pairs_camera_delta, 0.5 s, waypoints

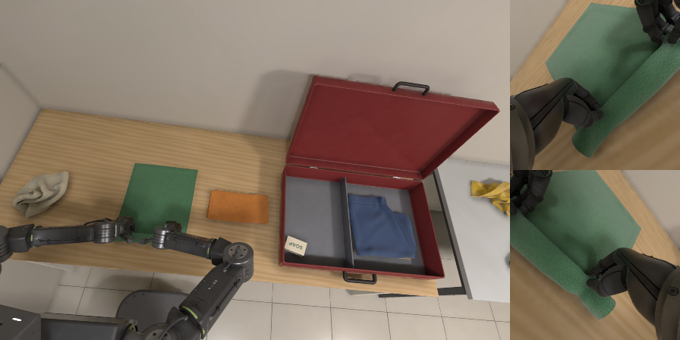R -355 275 1116, -11 66 75, -5 -75 66, 0, tips 15 38 102, 19 50 106, 3 47 104, -11 43 102, -24 45 92. L -515 258 1104, -16 65 74, -14 73 -67, 0, tips 14 -35 103, 15 -49 106, 3 -46 105, -11 -42 102, -23 -44 92. Base. Camera 1965, 12 -44 -89

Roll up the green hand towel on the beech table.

R: position x=+0 y=-11 z=+6 rotation rx=+11.5 ry=+0.4 rz=+1.3 grip=+24 thumb thumb_x=-3 thumb_y=-21 thumb_z=+2 index index_x=-1 index_y=+7 index_z=-1 middle middle_x=+0 middle_y=+10 middle_z=+1 ring ring_x=+0 ring_y=+14 ring_z=+0 little little_x=+0 little_y=+14 little_z=+0 | L: position x=+1 y=-11 z=+7 rotation rx=+11.6 ry=+2.4 rz=+0.4 grip=+22 thumb thumb_x=-1 thumb_y=+16 thumb_z=+1 index index_x=+3 index_y=-8 index_z=-1 middle middle_x=+0 middle_y=-10 middle_z=+1 ring ring_x=+0 ring_y=-15 ring_z=+0 little little_x=+0 little_y=-15 little_z=+0
